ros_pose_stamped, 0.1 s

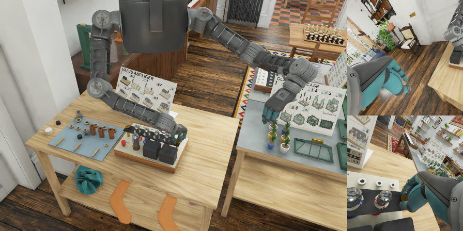R 382 74 954, 0 -1 -100, -50 86 -1, 17, tips 14 30 124, 24 61 124, 6 63 126, -10 42 57. L 652 371 1289, 2 -5 -100, -49 87 -5, 4, tips 15 -33 124, 16 -61 125, 7 -43 74, -10 -40 66. Base. Camera 1348 -143 1936, -76 15 -63, 17 98 3
right_pose: {position: {x: 0.3819, y: 0.0744, z: 0.9538}, orientation: {x: 0.260, y: -0.966, z: 0.004, w: 0.002}}
right_gripper: {position: 0.0168}
right_thumb: {thumb_x: 0.0137, thumb_y: 0.0303, thumb_z: 0.1241}
right_index: {index_x: 0.0243, index_y: 0.0609, index_z: 0.1244}
right_middle: {middle_x: 0.0062, middle_y: 0.0633, middle_z: 0.1255}
right_ring: {ring_x: -0.0099, ring_y: 0.0416, ring_z: 0.0571}
left_pose: {position: {x: 0.6516, y: 0.3707, z: 1.2889}, orientation: {x: -0.256, y: 0.966, z: -0.027, w: 0.002}}
left_gripper: {position: 0.0044}
left_thumb: {thumb_x: 0.0150, thumb_y: -0.0327, thumb_z: 0.1240}
left_index: {index_x: 0.0158, index_y: -0.0608, index_z: 0.1253}
left_middle: {middle_x: 0.0066, middle_y: -0.0433, middle_z: 0.0740}
left_ring: {ring_x: -0.0100, ring_y: -0.0401, ring_z: 0.0658}
base: {forward: 0.0000, left: 0.0000, turn_left: 0.000}

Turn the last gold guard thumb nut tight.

right_pose: {position: {x: 0.3826, y: 0.0754, z: 0.9538}, orientation: {x: 0.170, y: -0.985, z: 0.001, w: -0.002}}
right_gripper: {position: 0.0020}
right_thumb: {thumb_x: 0.0191, thumb_y: 0.0612, thumb_z: 0.1117}
right_index: {index_x: 0.0215, index_y: 0.0489, index_z: 0.1199}
right_middle: {middle_x: 0.0052, middle_y: 0.0458, middle_z: 0.1180}
right_ring: {ring_x: -0.0099, ring_y: 0.0417, ring_z: 0.0562}
left_pose: {position: {x: 0.6520, y: 0.3709, z: 1.2895}, orientation: {x: -0.256, y: 0.966, z: -0.027, w: 0.002}}
left_gripper: {position: 0.0050}
left_thumb: {thumb_x: 0.0151, thumb_y: -0.0331, thumb_z: 0.1241}
left_index: {index_x: 0.0152, index_y: -0.0600, index_z: 0.1254}
left_middle: {middle_x: 0.0066, middle_y: -0.0432, middle_z: 0.0740}
left_ring: {ring_x: -0.0100, ring_y: -0.0402, ring_z: 0.0658}
base: {forward: 0.0001, left: 0.0002, turn_left: 0.001}
